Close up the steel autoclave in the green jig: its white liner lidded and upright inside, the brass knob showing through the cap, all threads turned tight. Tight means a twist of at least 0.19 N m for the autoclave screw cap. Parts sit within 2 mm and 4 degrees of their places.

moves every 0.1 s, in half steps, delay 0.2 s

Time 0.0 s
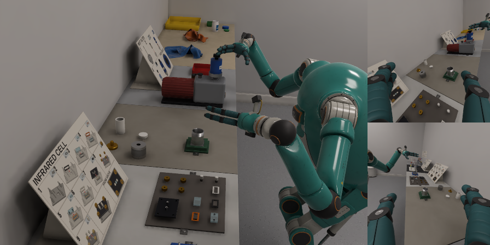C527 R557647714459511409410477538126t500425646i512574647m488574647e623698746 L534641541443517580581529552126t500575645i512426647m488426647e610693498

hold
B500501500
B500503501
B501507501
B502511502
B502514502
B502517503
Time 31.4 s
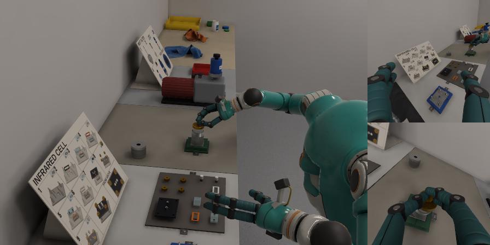C527 R518686620415552509485460590001t500491645i512501645m488516647e620680663 L529641431433517573574529561126t500575645i512426647m488426647e609693398

R498492501t500495500i500505500m500504500e497454514
R494482499498504501500t500487500i500517502m500511500e488462510
R483472496496504500500t500481500i500525502m500518500
R458468486488506500500t500475500i500528502m500524500
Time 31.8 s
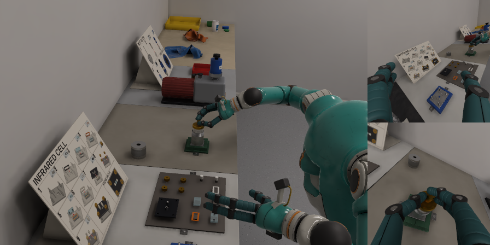C527 R517684620415551510487460591013t500484646i512508645m488521647e619672665 L529641431433517573574529561126t500575645i512426647m488426647e609693398

R432474479483510499500t500474500i500531501m500527500
R416492472483512499500t500480500i500524500m500519499
R408510470484512501500m500508499
R403520469484512501500m500500499
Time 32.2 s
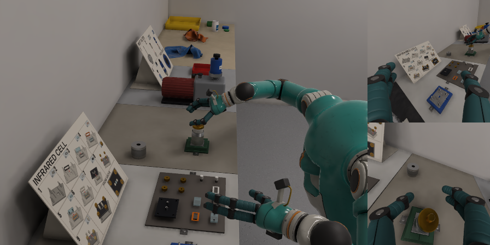C527 R507679617416553510492469595068t500458646i512539647m488547648e608667665 L529641431433517573574529561126t500575645i512426647m488426647e609693398

R400522466483510499500
R399522464484510501500m500499500e411550440
R402522465484512501500e417544436
R408526466484512501500e428540434
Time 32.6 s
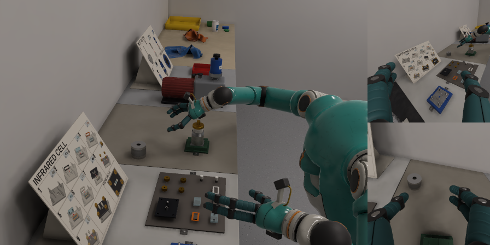C527 R486684611417554511501481598082t500450646i512549647m488550646e586672657 L529641431433517573574529561126t500575645i512426647m488426647e609693398

R414534469484512501500e441540436
R427542475486510500500e455534443
R442548480487510501500e467530452
R458542486489508502500
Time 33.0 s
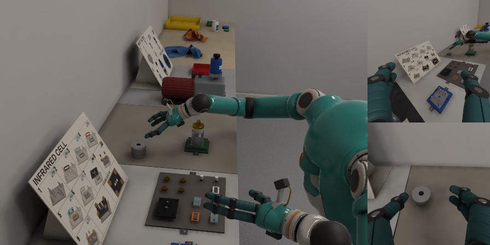C527 R465692604418556513511494599082t500450646i512549647m488549647e568682640 L529641431433517573574529561126t500575645i512426647m488426647e609693398

R473534491493504500500
R486520497496502500500
hold
hold
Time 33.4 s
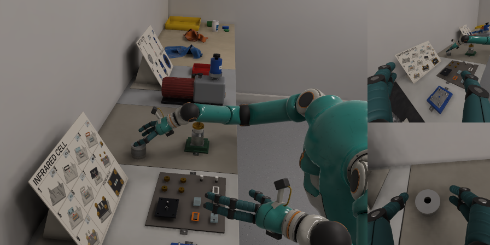C527 R458699602419557513515499599082t500450646i512549647m488549647e565686635 L529641431433517573574529561126t500575645i512426647m488426647e609693398

hold
hold
R502508499t500507500i500493500m500492500
R501518497t500512500i500488500m500488500
R501528497i500488500m500488500
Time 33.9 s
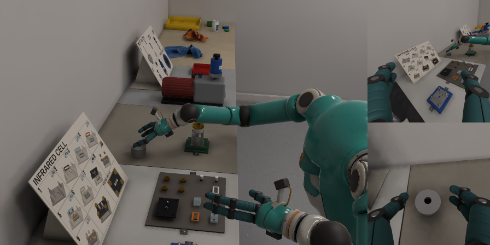C527 R458699602418556513515500599080t500451646i512548647m488548647e565687635 L529641431433517573574529561126t500575645i512426647m488426647e609693398

R499534498i500488500m500489500
R501534497t500503500i500495500m500495500
R501530497t500499500i500495500m500495500
R500522500t500509498i500495499m500494499
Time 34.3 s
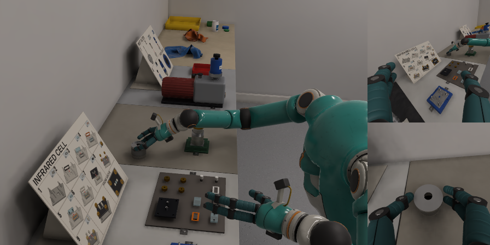C527 R458705601418556513515500599057t500461646i512535647m488536647e566689634 L529641431433517573574529561126t500575645i512426647m488426647e609693398

R500514500t500522495i500484497m500485497
Rt500533490i500476494m500476494
Ri500476493
Ri500475493m500475493
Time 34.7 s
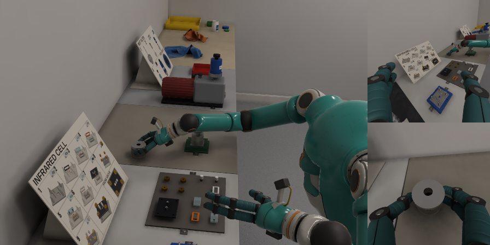C527 R458709601418556513515500599052t500464645i512534647m488534646e567691633 L529641431433517573574529561126t500575645i512426647m488426647e609693398

Rt500527492i500477494m500477494
Rt500526493i500478495m500478495
Rt500524493i500479495m500480495
R500502500t500523494i500480496m500481496
R503488501i500481496
R504466502499496498500e498478515
R506430506498490501500t500522494e496460528
R511404507499486503500e497452533
R525396510500484500500e506448539
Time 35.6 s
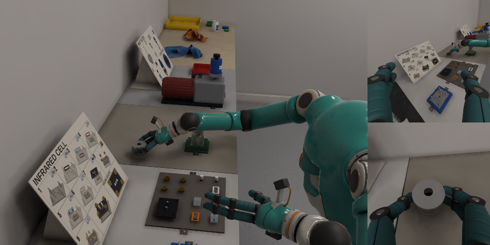C527 R458706601419557512514500599052t500464645i512534647m488534646e567690634 L529641431433517573574529561126t500575645i512426647m488426647e609693398

R540396515500484500500e517446546
R560410524500482500500e539450558
R577434532500482500500e561456568
R590454538498482501500e582460571
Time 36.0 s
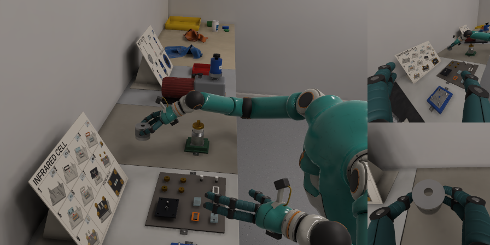C527 R465683604417556501501500600052t500464645i512534647m488534646e571676646 L529641431433517573574529561126t500575645i512426647m488426647e609693398

R598470540498484501500e600460569
R603480539500484500500e609464561
R602482538500484500500e610480547
R602486538500484500500e606508530
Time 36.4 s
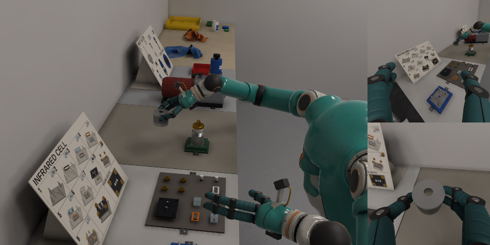C527 R482674610418556491489500599052t500464645i512534647m488534646e585670657 L529641431433517573574529561126t500575645i512426647m488426647e609693398

R600488539500486500500
R586498536500488500500
R571506531500490500500
R555510524499492498500
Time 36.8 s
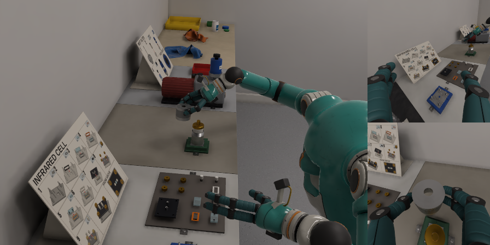C527 R504671617419556481477500597052t500464645i512534647m488534646e608671664 L529641431433517573574529561126t500575645i512426647m488426647e609693398

R541512519499496498500
R522508509500498500500
hold
hold
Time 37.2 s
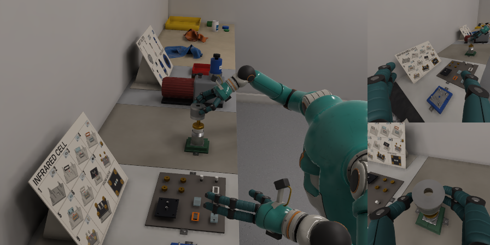C527 R518673622421556476471500596052t500464645i512534647m488534646e622679663 L529641431433517573574529561126t500575645i512426647m488426647e609693398

hold
hold
R500512500502500499500
R497528499503500498500
R497536499
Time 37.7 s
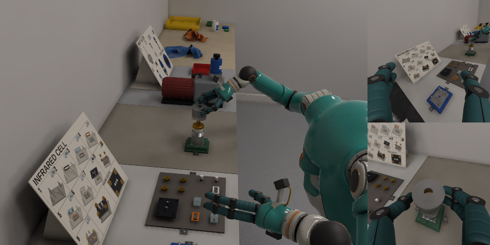C527 R518674622421556476471500596052t500464645i512534647m488534646e622680663 L529641431433517573574529561126t500575645i512426647m488426647e609693398

R499538498502500499500
R501536497
R502536499
R502532499
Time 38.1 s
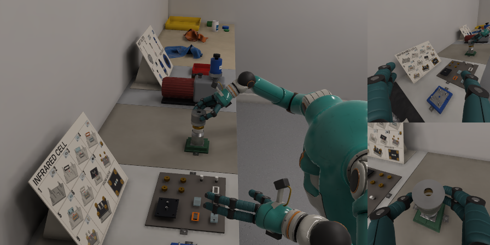C527 R517681622422558477471499596052t500464645i512534647m488534646e624682662 L529641431433517573574529561126t500575645i512426647m488426647e609693398

R500524500
R502520499
R502516499
R500508500
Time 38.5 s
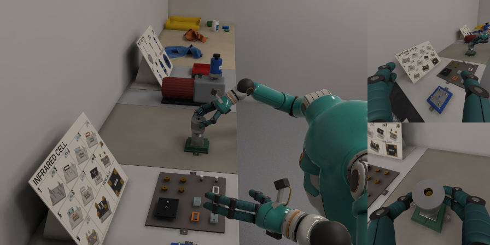C527 R517688622422558477471498596052t500464645i512534647m488534646e626686660 L529641431433517573574529561126t500575645i512426647m488426647e609693398

hold
hold
R500498500500500500500
hold
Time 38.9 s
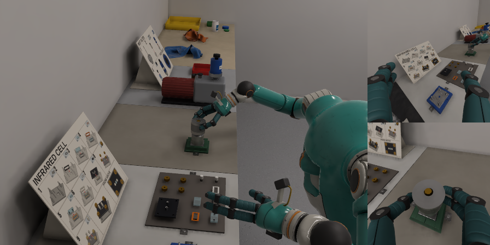C527 R517690622422558477471498596052t500464645i512534647m488534646e627687660 L529641431433517573574529561126t500575645i512426647m488426647e609693398

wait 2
R499500498t500519496i500483496m500484497
R499504498500498500500t500508499i500493499m500493499
Rt500499500i500501500m500501500
R501502497502496499500t500498500i500502500m500502500
Rt500497500i500503500m500503500
R499500498t500496500i500503500m500503500
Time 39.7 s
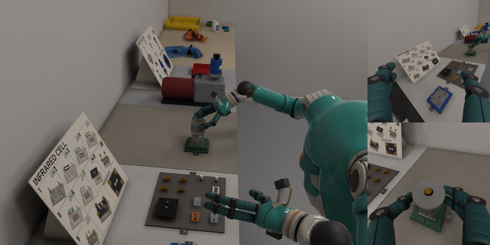C527 R517690622422558476470498595056t500463645i512536647m488536646e627687660 L529641431433517573574529561126t500575645i512426647m488426647e609693398

R499498498502496496500t500493500i500508500m500508500
R500498500506494491500i500507500
R498498501511492484500i500504500m500505500
R497500499516488476500m500501500
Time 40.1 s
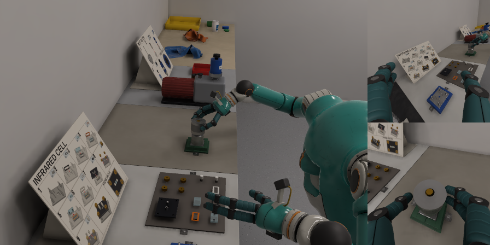C527 R517690622424561475467497594069t500457645i512543647m488543646e625684661 L529641431433517573574529561126t500575645i512426647m488426647e609693398

R496498500518486472500
R496498500518484472500
R497498499517484470500
R496498498517484470500
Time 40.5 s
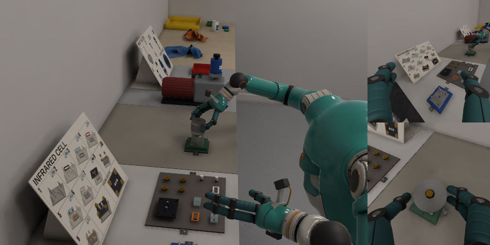C527 R517690622440577477456493590071t500455645i512544647m488544646e616670666 L529641431433517573574529561126t500575645i512426647m488426647e609693398

R496496498518484472500
R497496499518484472500
R497498499516484476500
R497498499513486480500
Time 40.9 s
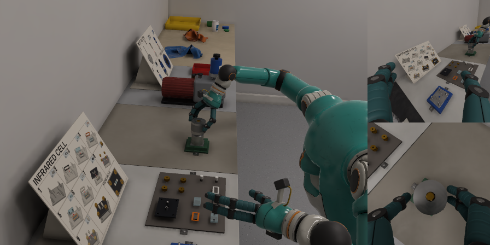C527 R517690621458589481446492584071t500455645i512544647m488544646e607657666 L529641431433517573574529561126t500575645i512426647m488426647e609693398

R497498499512490481500e461462487
R496498500514488477500e443508484
R495500496516486476500
R494498494516484476500
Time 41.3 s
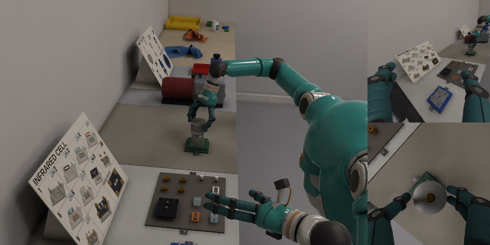C527 R517690622475596488437494578071t500455645i512544647m488544646e598643664 L529641431433517573574529561126t500575645i512426647m488426647e609693398

R495498496516484473500
R498498497514486477500e446514475
R498498497510490486500
R499498498507466493500e486482492
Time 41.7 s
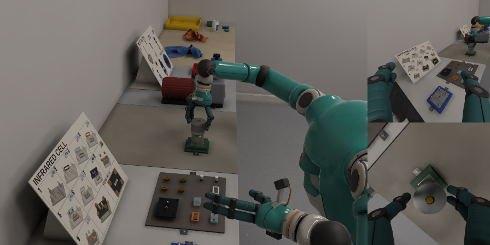C527 R516690621495600497428499569071t500455645i512544647m488544646e584650659 L529641431433517573574529561126t500575645i512426647m488426647e609693398

R500500500502432496500
R500498500500410500500
R500500500500404500500
R500500500500404500500e500498500
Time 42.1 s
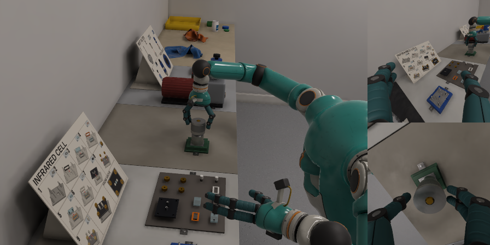C527 R516689621500600500408500540071t500455645i512544647m488544646e579648657 L529641431433517573574529561126t500575645i512426647m488426647e609693398

R500502500500404500500
R500500500500404500500
R500500500500404500500
R500500500499404498500
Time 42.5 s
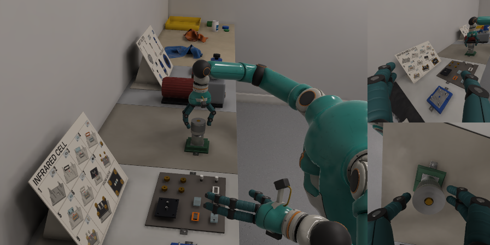C527 R516689621500600501408500461071t500455645i512544647m488544646e579648657 L529641431433517573574529561126t500575645i512426647m488426647e609693398

R500500500499404498500
R500500500500432500500
R500500500500472500500
hold
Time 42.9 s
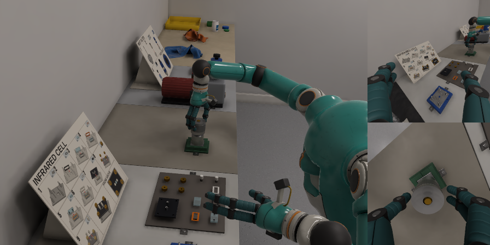C527 R516689621500600500446500416071t500455645i512544647m488544646e579649657 L529641431433517573574529561126t500575645i512426647m488426647e609693398

R500500500500500500500
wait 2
R500500504500502500500t500506500i500494500m500494500
R501500509t500502500i500499500m500499500
R503500508500504500500t500510500i500493500m500493500
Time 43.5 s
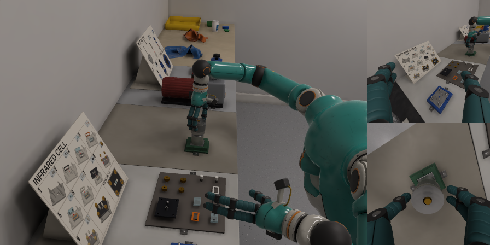C527 R516689622500600500451500413071t500455645i512544647m488544646e579649657 L529641431433517573574529561126t500575645i512426647m488426647e609693398

R502500503500504500500t500503500i500497500m500497500
R500500500500506500500t500505500i500495500m500495500
R499500498500510500500t500504500i500495500m500495500
R500500500500522500500i500495500m500495500
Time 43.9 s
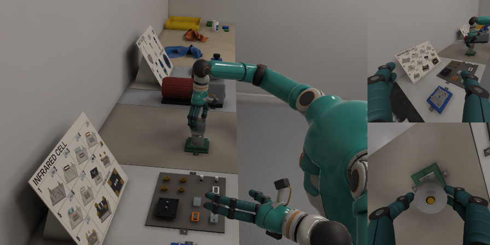C527 R517689623500600500448500415058t500463645i512538647m488538647e580649657 L529641431433517573574529561126t500575645i512426647m488426647e609693398

R501500502500538500500t500509499i500493499m500493499e500492500
R499500503500566500500t500519495i500485497m500485497
R498500501501594502500t500525492i500480495m500480495
R498500501501606502500t500521494i500482496m500482497
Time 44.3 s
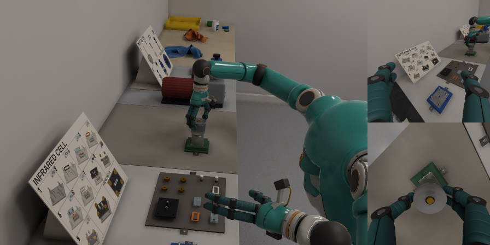C527 R517690622500600500425500434052t500467645i512535647m488536646e580648657 L529641431433517573574529561126t500575645i512426647m488426647e609693398

R499500503500606500500t500520495
R499498503500608500500t500517496i500485498m500485498
R499500503500608500500t500515497i500487498m500487498
R499500503500608500500t500514497i500488498m500488498
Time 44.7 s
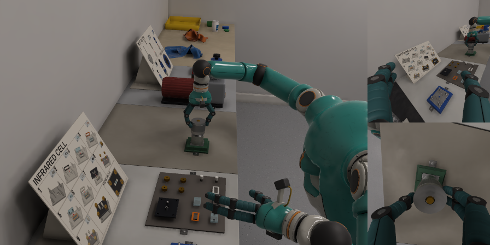C527 R517690622500600500400500496051t500467645i512535646m488535646e580648657 L529641431433517573574529561126t500575645i512426647m488426647e609693398

R499500503500608500500t500513497i500489498m500489498e500492500
R501500502501608502500t500512498i500490499m500490499
R501500502501608502500t500512498
R502500503500608500500
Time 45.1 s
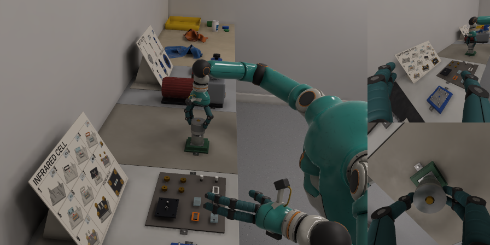C527 R516690622500600500428500569051t500466645i512535647m488535646e580647657 L529641431433517573574529561126t500575645i512426647m488426647e609693398

R502500503502608499500i500491498m500491498
R502500503502608499500t500511498m500492499
R502500503500608500500t500511498i500493499m500493499
R502500503500608500500t500510498i500494499m500494499
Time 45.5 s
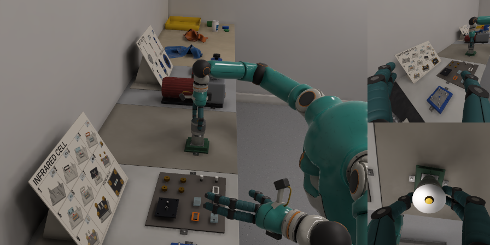C527 R516690622500600500499500600052t500465646i512534647m488534647e580647657 L529641431433517573574529561126t500575645i512426647m488426647e609693398

R504500502502600499500
R504500502502562499500t500511498
R504500502500524500500t500512498i500493499m500493499
Rt500513498
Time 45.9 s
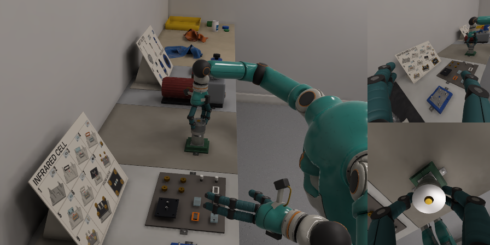C527 R516690622500600500569500573052t500465646i512534647m488534647e580647657 L529641431433517573574529561126t500575645i512426647m488426647e609693398

hold
R500500500500500500500
hold
hold
hold
R500500500
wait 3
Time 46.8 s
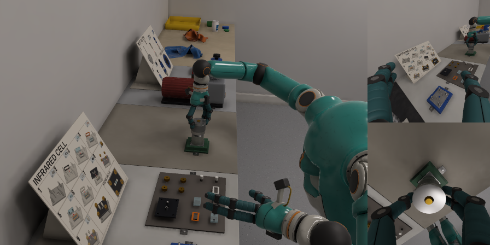C527 R516690622499600500570501571052t500465646i512534647m488534647e580647657 L529641431433517573574529561126t500575645i512426647m488426647e609693398

Rt500512498
R503500501500498500500t500506499i500497499m500497499
R504500502502494499500t500499500i500501500m500501500
R504500502502480499500t500498500i500502500m500502500
R503500501501464497500t500498500i500503500m500503500
R501500502499434498500t500497500i500504500m500504500
R500500500500406500500t500497500i500505500m500504500
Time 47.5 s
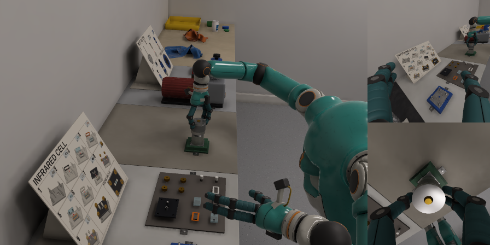C527 R516690623500600500565500576055t500463646i512535647m488535647e580647657 L529641431433517573574529561126t500575645i512426647m488426647e609693398

R500500500500392500500t500497500
R500500500500390500500t500499500i500502500
R500500500500388500500
R500500500500390500500
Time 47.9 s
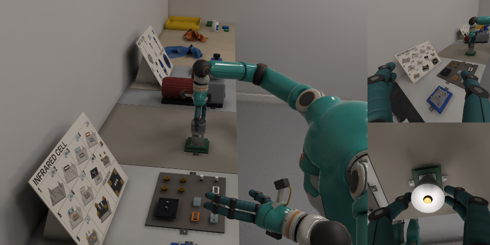C527 R517690623500600500509500600063t500459646i512539647m488539647e580648657 L529641431433517573574529561126t500575645i512426647m488426647e609693398

R500500500500390500500
R500500500500390500500
R500500500500390500500e500496500
R500500500499390498500
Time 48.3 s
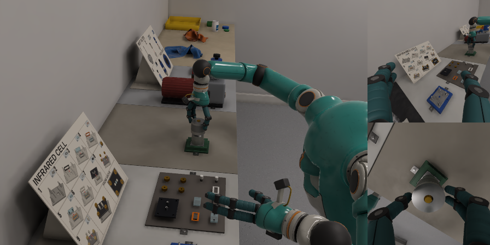C527 R517690623500600500433500574064t500459646i512540647m488540647e580648657 L529641431433517573574529561126t500575645i512426647m488426647e609693398

R500500500499390498500
R500500500500390500500
R500500500500390500500
R500500500500390500500
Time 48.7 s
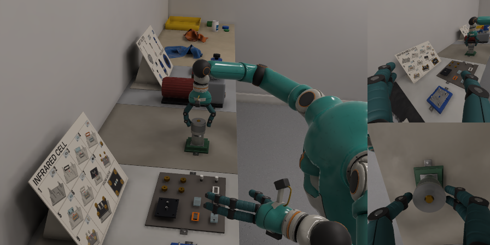C527 R517690623500600500400500501064t500459646i512540647m488540647e580649657 L529641431433517573574529561126t500575645i512426647m488426647e609693398

R500500500500390500500
R500500500500392500500
R500500500500390500500
R500500500500388500500e500498500
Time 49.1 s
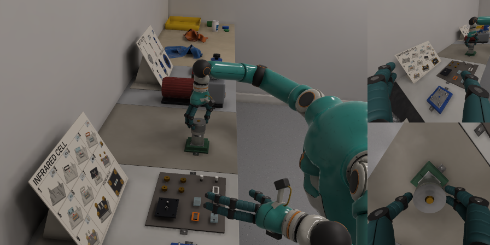C527 R517690623500600500438500421064t500459646i512540647m488540647e580649657 L529641431433517573574529561126t500575645i512426647m488426647e609693398

R500500500500390500500
R500500500500392500500
R500500500500390500500
R500500500500390500500
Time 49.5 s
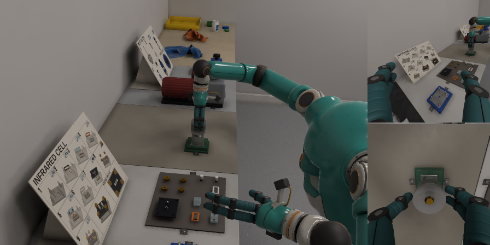C527 R517690623500600500516500401064t500459646i512540647m488540647e580650657 L529641431433517573574529561126t500575645i512426647m488426647e609693398

R500500500500390500500
R500500500500390500500e500496500
R500500500500390500500
R500500500500390500500
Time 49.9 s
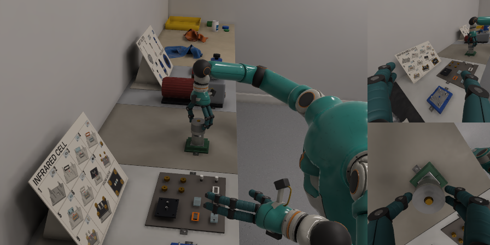C527 R517690623500600500583500444064t500459646i512540647m488540647e580650657 L529641431433517573574529561126t500575645i512426647m488426647e609693398

R500500500500390500500
R500500500500398500500
R500500500500436500500
R500500500500476500500
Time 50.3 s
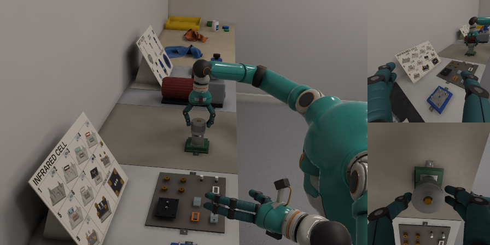C527 R517690623500600500597500523064t500459646i512540647m488540647e580650657 L529641431433517573574529561126t500575645i512426647m488426647e609693398

hold
hold
R500500500500502500500t500504500i500496500m500496500
R500500500500504500500t500505500i500495500m500495500
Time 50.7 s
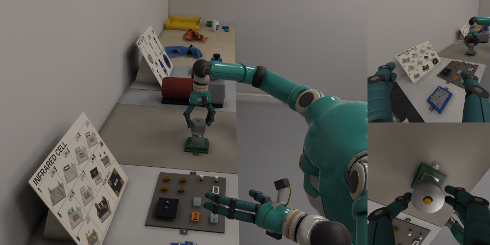C527 R517690623500600500591500541064t500459646i512540647m488540647e580650657 L529641431433517573574529561126t500575645i512426647m488426647e609693398

R500500500500506500500t500505500i500495500m500495500
R500500500500510500500t500501500i500499500m500499500
R500500500500522500500t500509498i500495499m500495499
R500500500500540500500t500520495i500487497m500487497
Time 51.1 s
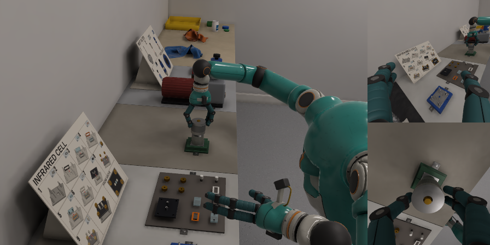C527 R517690623500600500592500539057t500462646i512536647m488536647e580650657 L529641431433517573574529561126t500575645i512426647m488426647e609693398

R501500502500568500500t500530491i500479495m500479495
R501500502502594499500t500523494i500484497m500485497
R501500502502608499500t500519496i500487498m500488498e500490500
R501500502500612500500t500516496i500490498m500490498
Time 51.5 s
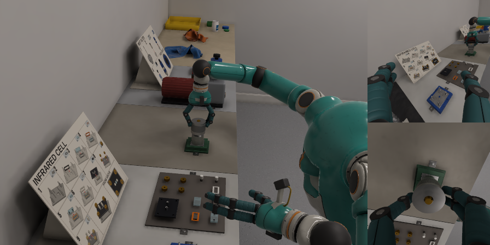C527 R516690622500600500600500509051t500465645i512533646m488533646e580650657 L529641431433517573574529561126t500575645i512426647m488426647e609693398

R501500502500612500500t500514497i500491498m500491499
R501500502500610500500m500492499
R501500502500610500500t500513498i500492499
R503500501502610499500t500512498
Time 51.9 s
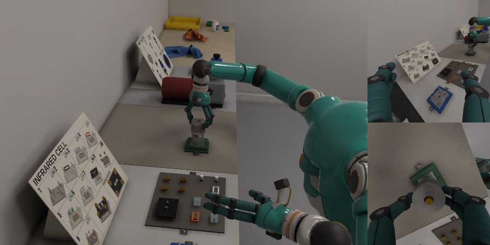C527 R516690622500600500568500427052t500465645i512533646m488533646e580649657 L529641431433517573574529561126t500575645i512426647m488426647e609693398

R501500502502610499500
R501500502500608500500
R503500501501608502500
R501500502502610499500t500511498
